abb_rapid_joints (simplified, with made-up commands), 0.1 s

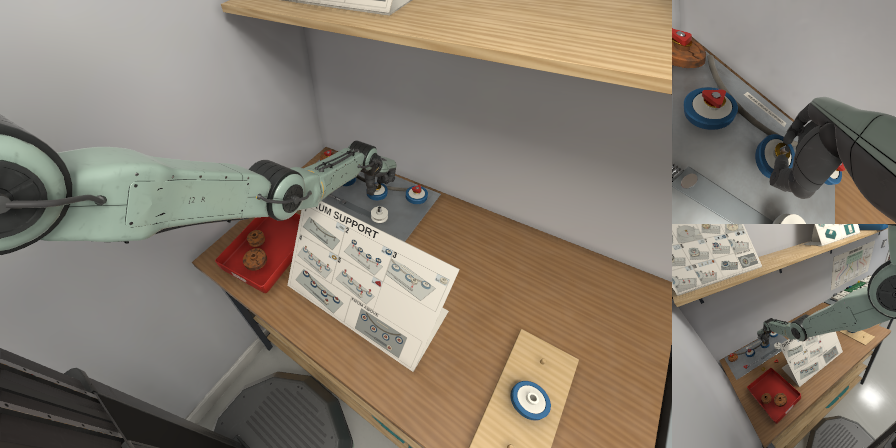R joints -4 43 30 1 -36 -2, 816 76 55, 0 0 -100, 100 9 0, 11, tips 22 34 129, 23 76 131, 8 53 81, -13 50 72. Torso joints 821. Base. Camera 123 -403 855, 45 47 -76, 62 -77 -10
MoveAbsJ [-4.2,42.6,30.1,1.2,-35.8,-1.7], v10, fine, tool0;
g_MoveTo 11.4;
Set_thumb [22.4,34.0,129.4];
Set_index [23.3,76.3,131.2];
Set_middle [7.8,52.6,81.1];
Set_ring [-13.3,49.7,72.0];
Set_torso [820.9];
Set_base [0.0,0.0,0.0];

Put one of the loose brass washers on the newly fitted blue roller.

MoveAbsJ [-4.2,42.5,30.2,1.2,-35.9,-1.6], v10, fine, tool0;
g_MoveTo 8.3;
Set_thumb [22.4,35.5,128.9];
Set_index [23.4,74.2,130.6];
Set_middle [7.8,52.6,81.2];
Set_ring [-13.3,49.7,73.0];
